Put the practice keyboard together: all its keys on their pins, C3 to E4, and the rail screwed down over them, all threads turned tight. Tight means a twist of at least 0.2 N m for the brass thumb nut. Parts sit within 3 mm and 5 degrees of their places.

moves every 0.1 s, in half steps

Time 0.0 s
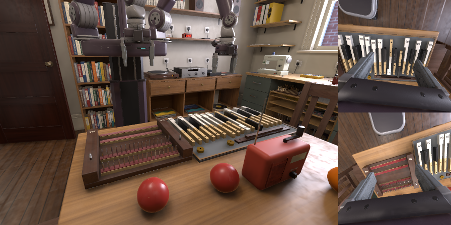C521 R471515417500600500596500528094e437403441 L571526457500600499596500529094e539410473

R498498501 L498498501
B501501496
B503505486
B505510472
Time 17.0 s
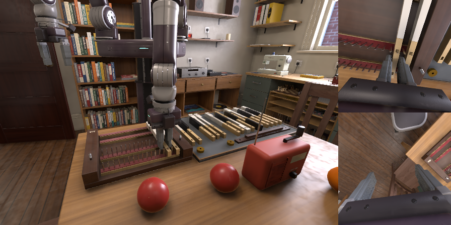C521 R390515415500600500596500473094e401396445 L497575362500600501592500540018e500453387

L502438504500496500500
L518432522499478498500
L537444544499456498500
L553468562500436500500
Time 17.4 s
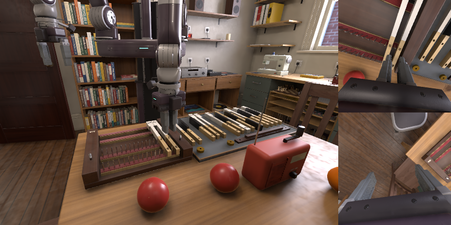C521 R389515415500600500596500473094e401396445 L502562368500600499581500559018e503441390

L560488572500424500500
L565498577500422500500
L565498577500422500500
Re499500498 L563498577502420499500e555494541
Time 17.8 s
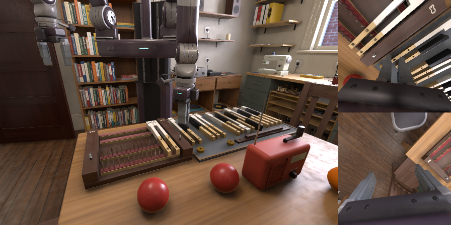C521 R390515415500600500596500473094e401396445 L516562384500600499536501593018e513436395

L564498579503418501500
L563498577500420500500e560496545
Re500502500 L563498577500420500500e556498559
Re499500498 L563498577500420500500e555500566
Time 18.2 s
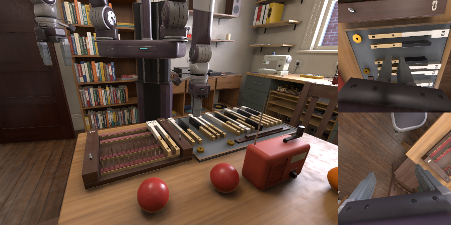C521 R390515415500600500596500473094e401396445 L530562399500600500477500597018e525436407

Re498500496 L564500579500420500500e557500561
L562500580500420500500e558500551
Re500500500 L562500580502420499500e560498550
L561502581502420499500
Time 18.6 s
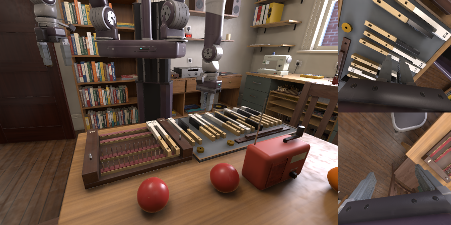C521 R390515415500600500596500473094e401396444 L544561415499600500427500568018e535436423

L560502579501420497500
L560502579501422497500
L562502578502422499500
L562502578502420499500
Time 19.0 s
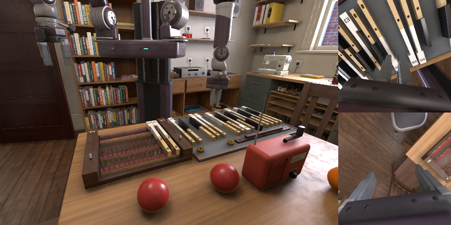C521 R390515415500600500596500473094e401396444 L558562431499600499401499517018e547436436

L562504578504420498500
L558514576504424498500
L551528568504432498500
L531550542502456499500
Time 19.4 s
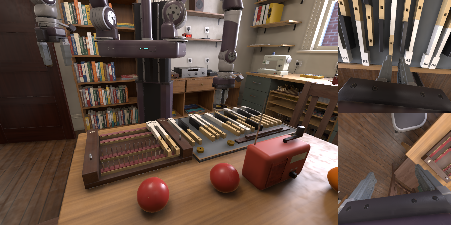C521 R390515415500600500596500473094e401396444 L570566446499600499406499466018e560438447

L512562519502482499500
L500542504
L498514501501498497500
hold
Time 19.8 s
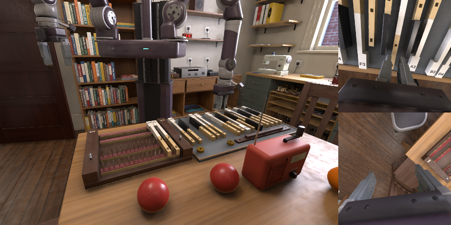C521 R390515415500600500596500473094e401396444 L571573447499600500408499461018e562447449

hold
L503514501
L505532502
L503540501
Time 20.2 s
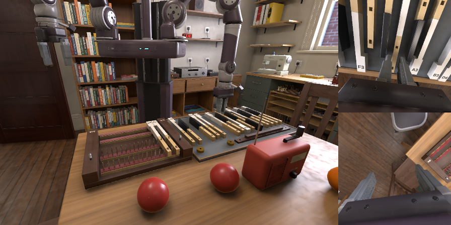C521 R390515415500600500596500473094e401396444 L571578447500600500408499461018e563451449

L500538500
L498522501
hold
hold
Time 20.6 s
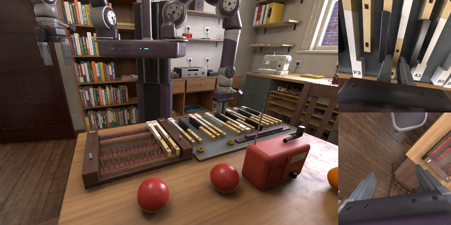C521 R390515415500600500596500473094e401396444 L572582447500600500408500461018e563456449

L498498501
L498500501502500499482
hold
hold
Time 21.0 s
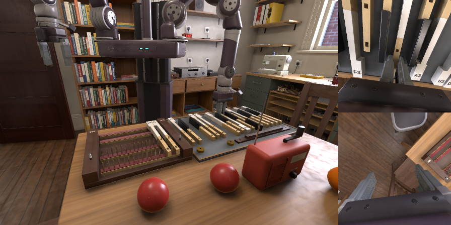C521 R390515415500600500596500473094e401396444 L571582447500600500408500461011e563456448

L500498500
L500492500
L498464501
L500432500
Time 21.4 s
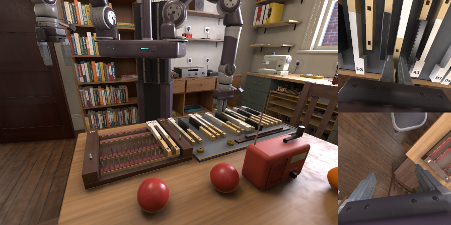C521 R390515415500600500596500473094e401396444 L571579447500600501408500461011e563453448

L497410499498502501500
L489406492498510501500
L467430468500534500500
L444460441501560502500
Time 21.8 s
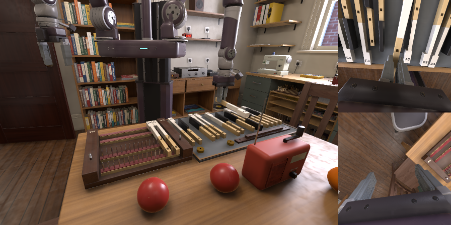C521 R390515415500600500596500473094e401396444 L567561442501600500402501478011e559435446

L431484428501574502500
L428496423499578503500
L428498423499580503500
L428498423497582504500
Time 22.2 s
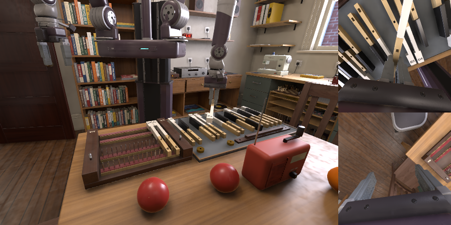C521 R390515415500600500596500473094e401396444 L552560426501600502406500535011e549433430

L430498422497580504500
L430498422496580502500
L430498422496580502500
L429498420499580503500
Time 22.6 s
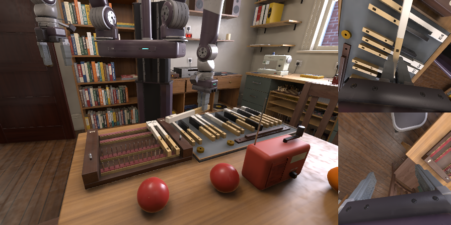C521 R390515415500600500596500473094e401396444 L538561412501600501436500577011e535434416

L430496419499580503500
L430498419499582503500
Re500502500 L430496419499582503500e435500446
Re501500502 L429496420499580503500e435500441
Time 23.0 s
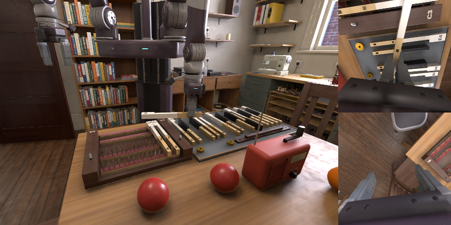C521 R390515415500600500596500473094e401396444 L521561393501600501498499600011e522434400

Re502500504 L428498418499580503500e433502454
L429498417498580501500e434508474
Re500502500 L430498419498580501500e436512491
L430498422498580501500
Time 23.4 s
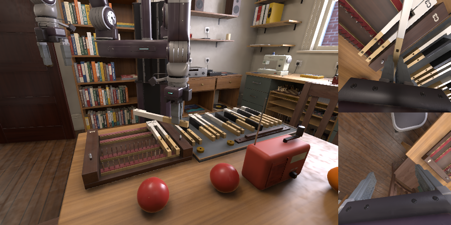C521 R390515415500600500596500473094e401396445 L506561376500600500554499584011e508435393

L428500423500580500500
L429502424500578500500
L440514437499566503500
L455524453499550503500
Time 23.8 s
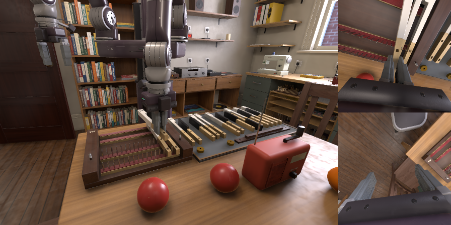C521 R389515415500600500596500473094e401396445 L492563362500600501589499546011e497441389

L476518476499528503500
hold
hold
L501498502
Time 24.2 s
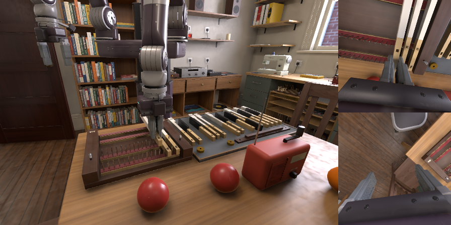C521 R390515415500600500596500473094e401396445 L490565360500600500592500539011e496444387

L500500500
L502508499
L504516500497500499500
L504520500
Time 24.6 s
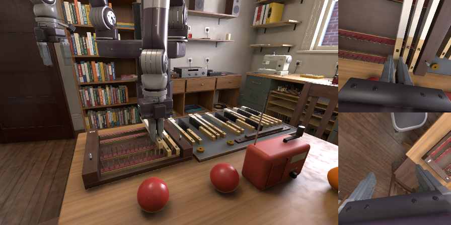C521 R389515415500600500596500473094e401396445 L491567359500600499592500539011e496446387

L501520502
L501522502
L499526503
L501528502
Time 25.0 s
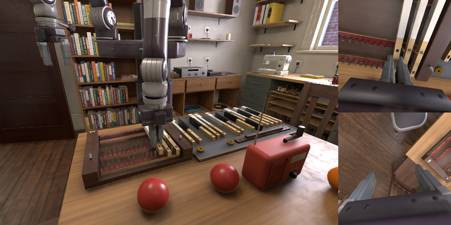C521 R390515415500600500596500473094e401396445 L491573359500600499592500539011e496451386

L501528502
L501516502
L499504503
hold
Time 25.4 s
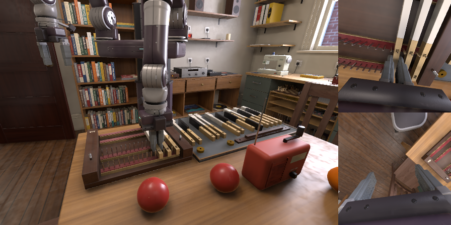C521 R390515415500600500596500473094e401396445 L491576359500600499592500539011e496454385

hold
L501500502500500500510
L501500502500500500507
hold
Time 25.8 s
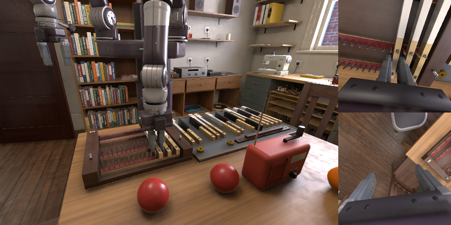C521 R390515415500600500596500473094e401396445 L491576359500600499592500539018e495455385

hold
L501492502
L501464502
L505436504
L527432517502500499500
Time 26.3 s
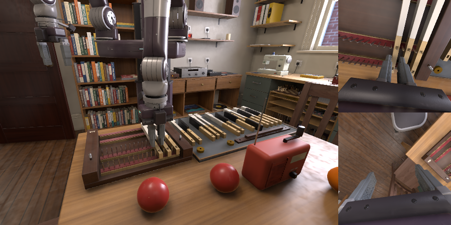C521 R390515415500600500596500473094e401396445 L491569359500600499592500539018e496448387

L555446532
L581468546
L594488554
L599498559
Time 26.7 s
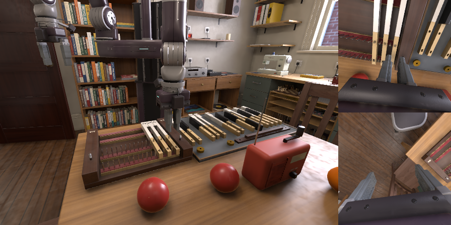C521 R390515415500600500596500473094e401396445 L506562368500600499592500539018e507439390

L599498559
L599498559
L599498559500500500500
L600498561
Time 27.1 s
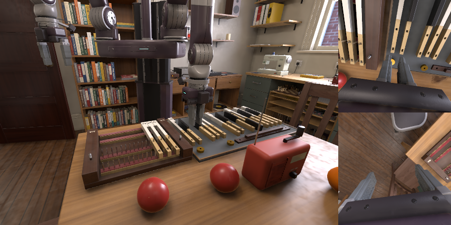C521 R390515415500600500596500473094e401396445 L528562380500600499592500539018e524437393

Re499500498 L599498559e583498542
L600498556e580500548
L600498556e580502553
L600496556e576502555
